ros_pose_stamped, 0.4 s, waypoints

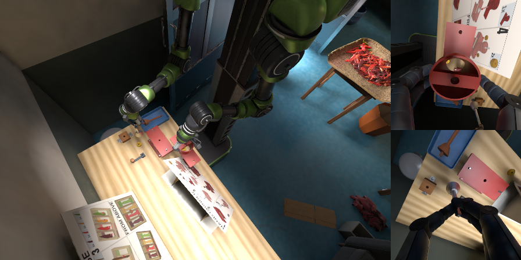R 505 -86 1031, 0 9 -100, -64 76 7, 0, tips 0 -6 144, 12 1 144, -12 9 147. L 365 180 1103, 0 0 -100, 100 6 0, 73, tips 0 45 145, 12 -45 147, -12 -45 147. Base. Camera 568 428 1963, -30 -30 -91, -81 59 8
right_pose: {position: {x: 0.5053, y: -0.0864, z: 1.0313}, orientation: {x: -0.341, y: 0.939, z: 0.043, w: 0.015}}
right_gripper: {position: 0.0000}
right_thumb: {thumb_x: 0.0000, thumb_y: -0.0058, thumb_z: 0.1440}
right_index: {index_x: 0.0115, index_y: 0.0009, index_z: 0.1436}
right_middle: {middle_x: -0.0115, middle_y: 0.0091, middle_z: 0.1466}
left_pose: {position: {x: 0.3647, y: 0.1800, z: 1.1030}, orientation: {x: 0.686, y: 0.728, z: 0.002, w: 0.000}}
left_gripper: {position: 0.0731}
left_thumb: {thumb_x: 0.0000, thumb_y: 0.0450, thumb_z: 0.1450}
left_index: {index_x: 0.0115, index_y: -0.0452, index_z: 0.1466}
left_middle: {middle_x: -0.0115, middle_y: -0.0453, middle_z: 0.1468}
base: {forward: 0.0000, left: 0.0000, turn_left: 0.000}

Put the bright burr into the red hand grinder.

right_pose: {position: {x: 0.4507, y: -0.0299, z: 1.0331}, orientation: {x: -0.341, y: 0.939, z: 0.045, w: 0.014}}
right_thumb: {thumb_x: 0.0000, thumb_y: 0.0079, thumb_z: 0.1373}
right_index: {index_x: 0.0115, index_y: -0.0060, index_z: 0.1396}
right_middle: {middle_x: -0.0115, middle_y: -0.0088, middle_z: 0.1377}
left_pose: {position: {x: 0.3643, y: 0.1793, z: 1.1041}, orientation: {x: 0.686, y: 0.728, z: 0.002, w: -0.001}}
left_gripper: {position: 0.0585}
left_thumb: {thumb_x: 0.0000, thumb_y: 0.0192, thumb_z: 0.1410}
left_index: {index_x: 0.0115, index_y: -0.0243, index_z: 0.1446}
left_middle: {middle_x: -0.0115, middle_y: -0.0244, middle_z: 0.1448}
base: {forward: -0.0002, left: 0.0003, turn_left: 0.000}
